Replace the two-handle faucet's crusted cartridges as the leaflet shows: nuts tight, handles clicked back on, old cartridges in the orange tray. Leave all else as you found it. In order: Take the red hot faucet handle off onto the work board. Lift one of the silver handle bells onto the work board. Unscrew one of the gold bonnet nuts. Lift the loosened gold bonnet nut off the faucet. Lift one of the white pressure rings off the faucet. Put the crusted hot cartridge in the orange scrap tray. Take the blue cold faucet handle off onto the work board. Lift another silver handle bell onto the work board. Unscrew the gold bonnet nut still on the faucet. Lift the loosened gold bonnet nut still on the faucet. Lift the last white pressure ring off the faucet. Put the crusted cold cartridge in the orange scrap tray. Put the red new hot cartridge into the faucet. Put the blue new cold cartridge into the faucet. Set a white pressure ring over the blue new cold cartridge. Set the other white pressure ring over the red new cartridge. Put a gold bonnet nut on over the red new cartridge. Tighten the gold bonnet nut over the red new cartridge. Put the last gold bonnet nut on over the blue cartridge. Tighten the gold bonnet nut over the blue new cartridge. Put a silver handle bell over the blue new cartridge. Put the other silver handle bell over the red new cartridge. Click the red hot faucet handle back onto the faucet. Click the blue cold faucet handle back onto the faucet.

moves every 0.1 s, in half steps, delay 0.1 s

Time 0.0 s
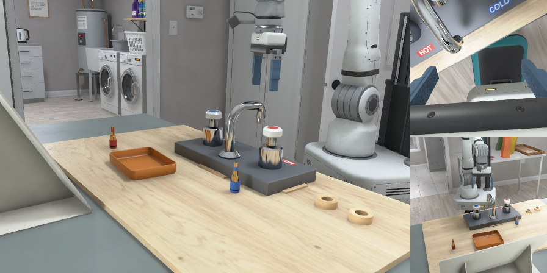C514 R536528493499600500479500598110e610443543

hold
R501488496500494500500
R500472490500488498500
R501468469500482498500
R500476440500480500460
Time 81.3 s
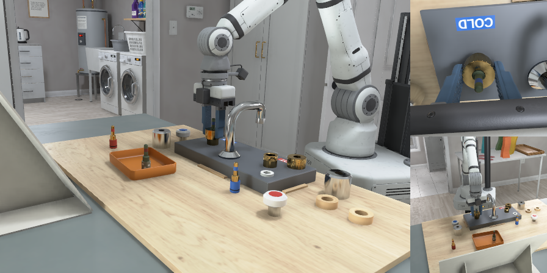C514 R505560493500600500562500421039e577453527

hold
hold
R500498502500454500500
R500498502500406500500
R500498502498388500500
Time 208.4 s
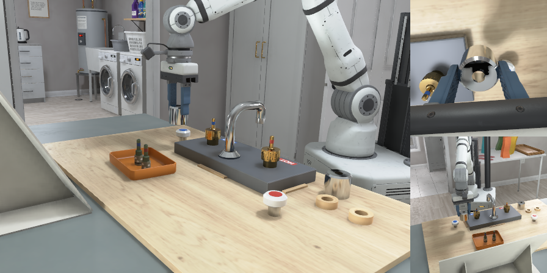C514 R484546503500600500441500581050e568456531

R579460461
R572472466
R554492474
R532510485
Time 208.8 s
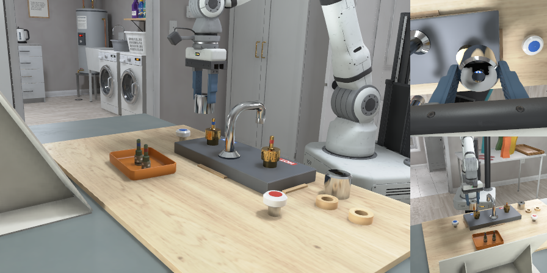C514 R500538495500600500441500581050e582450531

R514512493
hold
hold
hold
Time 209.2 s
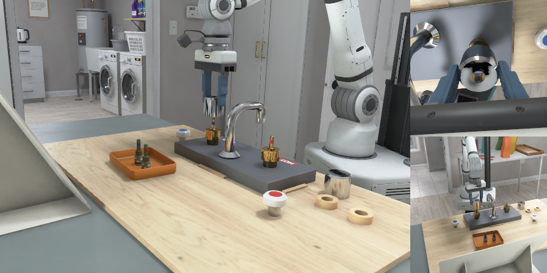C514 R505539493500600500441500581050e584449531

R500520500
R500540500
R500548500
R500546500
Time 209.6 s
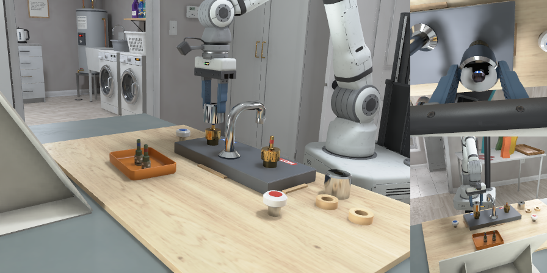C514 R505545493500600500441500581050e583450530

R500546500
R500546500
R500544500
R500536500
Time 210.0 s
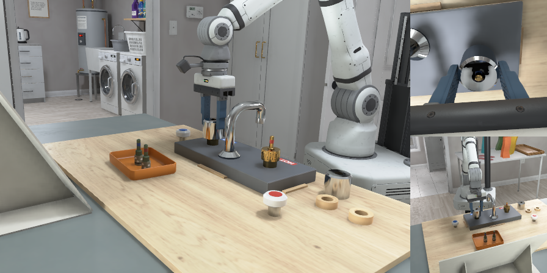C514 R505555493500600500441500581050e579452529

R500520500
hold
hold
R500502500500500500518
hold
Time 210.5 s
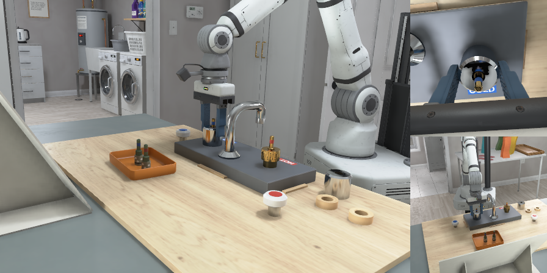C514 R505559493500600500441500581050e577453528

hold
hold
hold
hold
